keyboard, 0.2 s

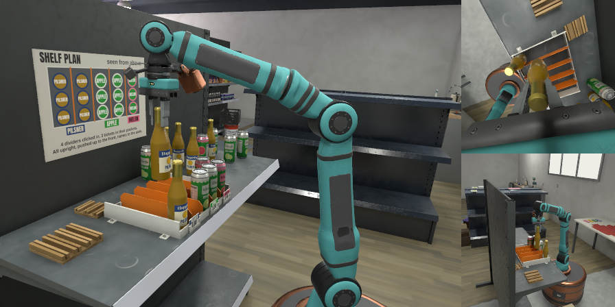R -196 154 871, 1 100 0, -83 0 55, 29. Base. Camera 460, 1 26 96, 100 -4 0

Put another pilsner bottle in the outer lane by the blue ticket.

> d2 r5 s24 e5 x10
